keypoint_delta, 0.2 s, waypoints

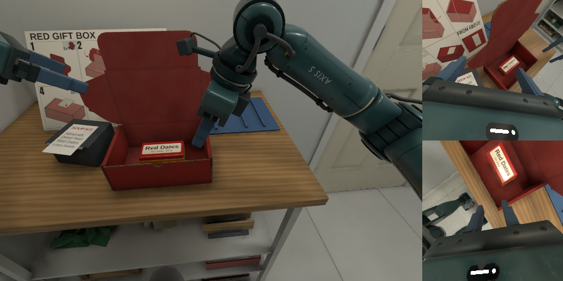R -18 246 317, -37 93 8, 21 1 98, 40. L -276 157 380, 51 64 57, 72 4 -70, 110. Base. Camera 408, 0 64 77, 100 0 0

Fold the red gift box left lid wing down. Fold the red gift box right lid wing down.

R508491512503499504497499493 L501498498457507544517485487
